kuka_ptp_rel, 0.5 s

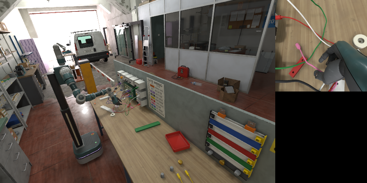R joints 8 43 -14 91 13 -74 144, 539 -424 935, 66 11 -74, -31 -85 -41, 13, tips 15 27 124, 15 67 126, 7 44 75, -10 40 66, -21 39 60. Torso joints 885. Base. Camera 87 -1814 1763, 40 80 -44, 86 -49 -11

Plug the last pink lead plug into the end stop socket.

PTP_REL {A1 3.88, A2 -3.10, A3 -2.20, A4 -6.56, A5 -2.17, A6 2.48, A7 -1.09}
GRIP(13.2)
